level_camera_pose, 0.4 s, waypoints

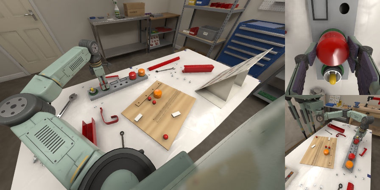R -270 440 503, 0 100 0, 53 0 -85, 55. Base. Head -29 48. Camera 506, 0 74 67, 100 0 0
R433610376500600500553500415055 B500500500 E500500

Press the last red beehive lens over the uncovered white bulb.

R433613376500600500553500415046
